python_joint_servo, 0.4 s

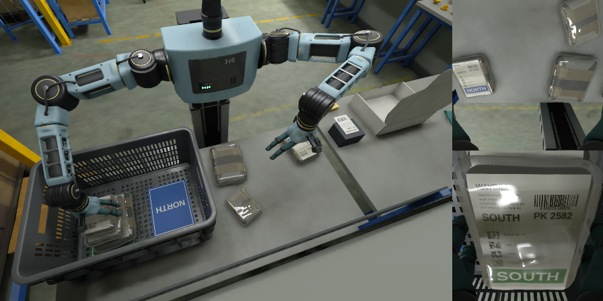R joints 77 89 -106 87 -89 62 -93, 368 -550 135, 0 0 -100, 2 -100 0, 112, tips 19 -66 130, 19 69 130, -19 68 130, -19 -67 130. L joints 112 56 -104 120 -78 88 -27, 403 191 344, -1 0 -100, 0 -100 0, 112, tips 18 88 117, 19 -89 117, -19 -88 118, -19 89 117. Torso joints 777. Base. Camera 722 -161 966, -51 17 -84, 28 96 2
right.servo_j([1.349, 1.552, -1.844, 1.520, -1.553, 1.078, -1.622])
right.gripper.move(0.112)
right.move_thumb(0.019, -0.066, 0.130)
right.move_index(0.019, 0.069, 0.130)
right.move_middle(-0.019, 0.068, 0.130)
right.move_ring(-0.019, -0.067, 0.130)
left.servo_j([1.947, 0.980, -1.819, 2.100, -1.355, 1.529, -0.479])
left.gripper.move(0.112)
left.move_thumb(0.018, 0.088, 0.117)
left.move_index(0.019, -0.089, 0.117)
left.move_middle(-0.019, -0.088, 0.118)
left.move_ring(-0.019, 0.089, 0.117)
torso.move(0.777)
base.move(0.000, 0.000, 0.000)

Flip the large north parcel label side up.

right.servo_j([1.411, 1.627, -1.756, 1.599, -1.574, 1.227, -1.616])
right.move_thumb(0.019, -0.076, 0.125)
right.move_index(0.019, 0.076, 0.126)
right.move_middle(-0.019, 0.076, 0.125)
right.move_ring(-0.019, -0.077, 0.125)
left.servo_j([1.947, 0.980, -1.819, 2.101, -1.355, 1.529, -0.478])
left.move_middle(-0.019, -0.089, 0.117)
